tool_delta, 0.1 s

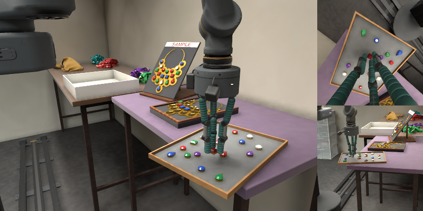R 129 277 529, 0 100 0, -91 0 -41, 19. Camera 325, -1 30 95, 100 3 0

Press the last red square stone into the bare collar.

R469486483499500502494
